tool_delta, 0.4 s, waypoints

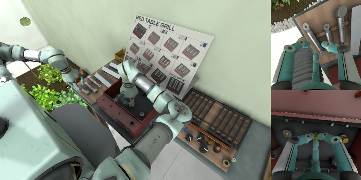R -74 633 434, -6 100 -7, -39 4 92, 11, tips 0 -14 146, 11 7 146, -12 6 147. L -401 622 574, 7 99 10, 58 -12 81, 38, tips 0 27 147, 23 -13 146, -23 -13 146. Base. Camera 676, -5 77 64, 100 7 0

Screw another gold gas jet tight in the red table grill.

R500500499500500487508t500495500i504503500m496502500 L499499500500500502500t500500499i500500500m500500500 B500500500
